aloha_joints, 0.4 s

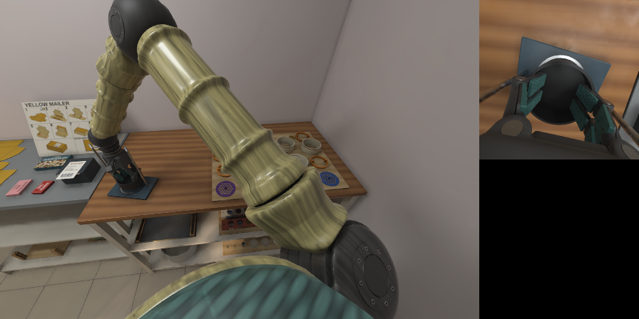R joints 124 0 19 84 -23 -43 79, 845 -59 72, 1 1 -100, 78 62 1, 67. Torso joints 674. Base. Head -44 43. Camera 110 -58 677, 53 -51 -68, -69 -72 0
[2.156, 0.003, 0.326, 1.465, -0.400, -0.748, 1.377, 0.60, 0.674, 0.000, 0.000, 0.000, -0.767, 0.751]

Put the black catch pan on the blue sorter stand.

[2.145, -0.010, 0.322, 1.469, -0.398, -0.731, 1.384, 0.61, 0.674, 0.000, 0.000, 0.000, -0.766, 0.751]
